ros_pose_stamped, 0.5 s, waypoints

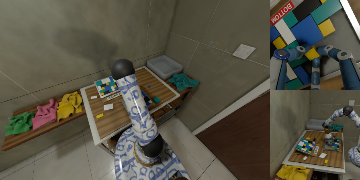R 433 -122 45, -30 -1 -96, 84 47 -27, 22, tips 0 -22 147, 12 7 144, -17 12 147. Base. Head -30 48. Camera 9 112 710, 58 -34 -74, -50 -87 0
pose: {position: {x: 0.4331, y: -0.1221, z: 0.0452}, orientation: {x: -0.508, y: -0.848, z: 0.081, w: 0.125}}
gripper: {position: 0.0217}
thumb: {thumb_x: 0.0000, thumb_y: -0.0218, thumb_z: 0.1473}
index: {index_x: 0.0122, index_y: 0.0073, index_z: 0.1444}
middle: {middle_x: -0.0166, middle_y: 0.0122, middle_z: 0.1474}
base: {forward: 0.0000, left: 0.0000, turn_left: 0.000}
head: {pan: -0.524, tilt: 0.832}

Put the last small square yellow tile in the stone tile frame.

pose: {position: {x: 0.4332, y: -0.1231, z: 0.0449}, orientation: {x: -0.508, y: -0.848, z: 0.081, w: 0.125}}
gripper: {position: 0.0227}
thumb: {thumb_x: 0.0000, thumb_y: -0.0228, thumb_z: 0.1473}
index: {index_x: 0.0132, index_y: 0.0083, index_z: 0.1444}
middle: {middle_x: -0.0176, middle_y: 0.0122, middle_z: 0.1474}
head: {pan: -0.521, tilt: 0.832}
